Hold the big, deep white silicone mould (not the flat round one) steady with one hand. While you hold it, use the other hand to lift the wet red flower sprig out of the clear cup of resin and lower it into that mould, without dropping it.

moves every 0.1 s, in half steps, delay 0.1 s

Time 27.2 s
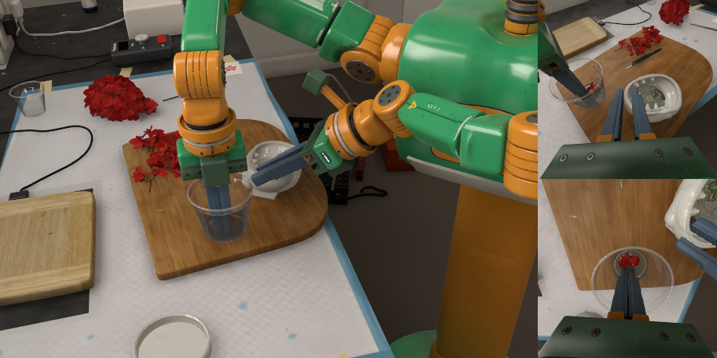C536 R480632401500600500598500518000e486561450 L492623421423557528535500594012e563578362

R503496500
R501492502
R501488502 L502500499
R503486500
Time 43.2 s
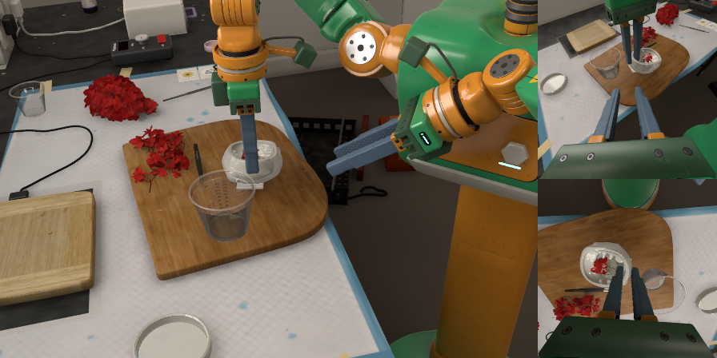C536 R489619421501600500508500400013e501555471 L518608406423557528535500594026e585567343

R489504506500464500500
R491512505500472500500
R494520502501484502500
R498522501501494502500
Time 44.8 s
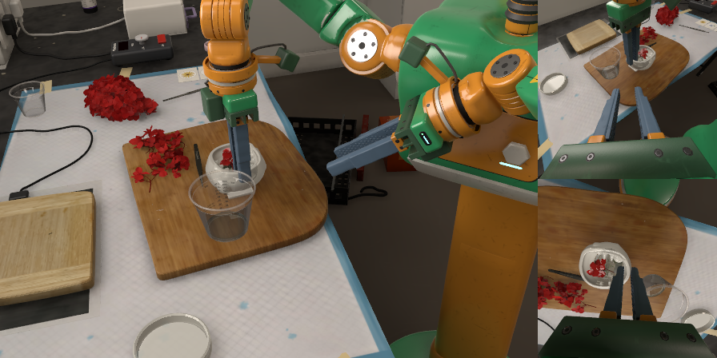C536 R486624423500600500536500407011e498560472 L518608406423557528535500594026e585567343

hold
hold
hold
hold
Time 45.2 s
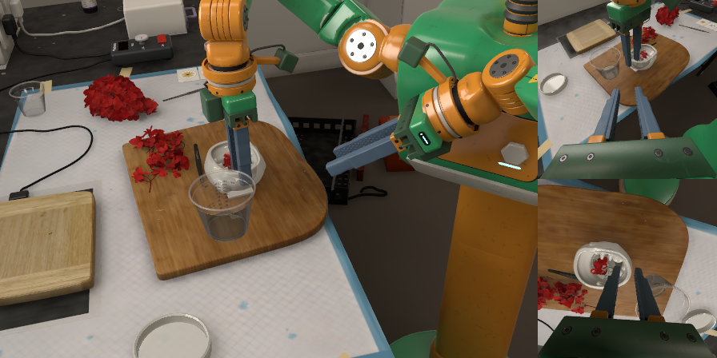C536 R486625423500600500536500407024e498560472 L518608406423557528535500594026e585567343

R503488500
R503470500
R504456502
R507448502
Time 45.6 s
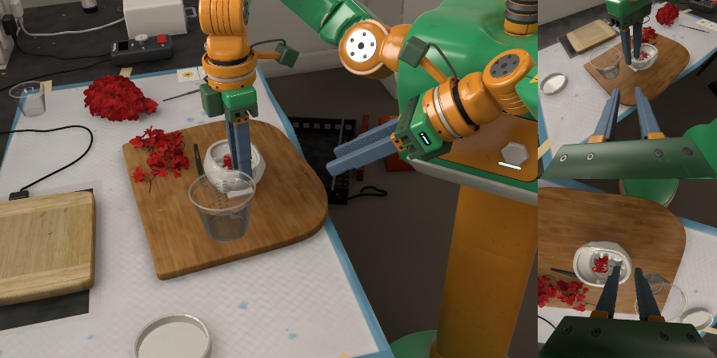C536 R486621423500600500536500407024e499560472 L518608406423557528535500594026e586567343

R517444505
R533442512
R547440516
R553440518
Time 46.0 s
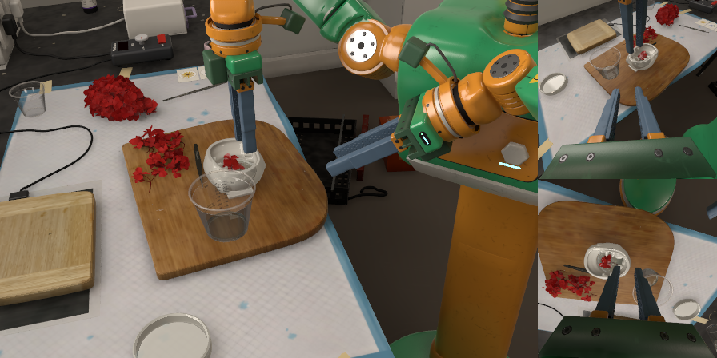C536 R489610424500600500536500407024e502556473 L518608406423557529535500594026e586567343

R549446517502500499500
R538458513
R525474508
R514490504
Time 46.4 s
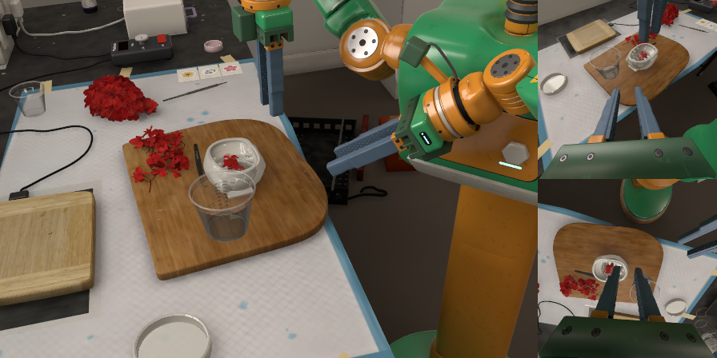C536 R499598427499600500536500407024e509552475 L518608406423557529535500594026e585567343

hold
hold
hold
hold
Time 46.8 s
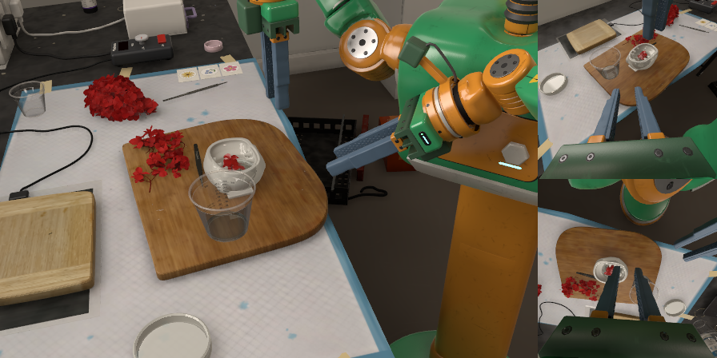C536 R500597427500600500536500407024e510552475 L518608406423557528535500594026e585567343

hold
hold
hold
hold
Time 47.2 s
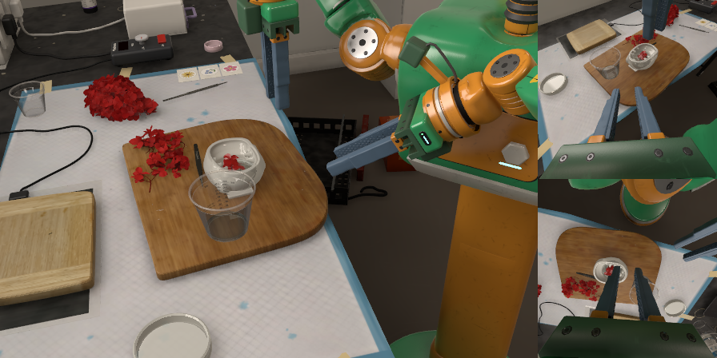C536 R500597427500600500536500407024e510552475 L518608406423557528535500594026e585567343

hold
hold
hold
hold
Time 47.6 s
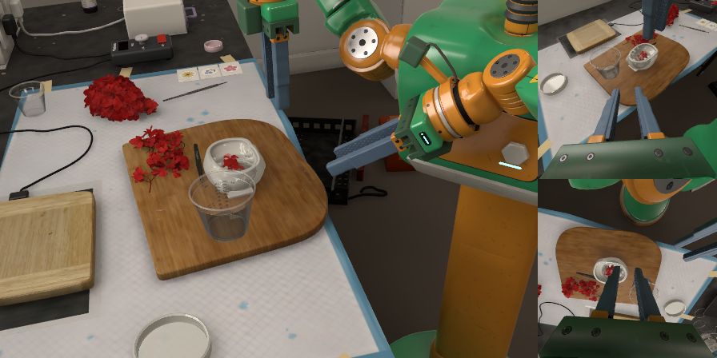C536 R500597427500600500536500407024e510552475 L518608406423557528535500594026e585567343

hold
hold
hold
hold
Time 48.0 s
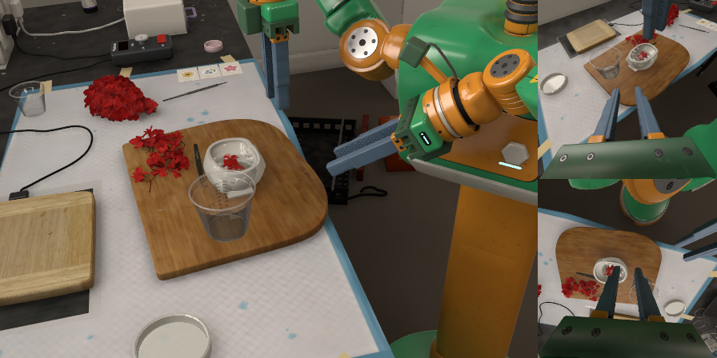C536 R500597427500600500536500407024e510552475 L518608406423557528535500594026e585567343

done
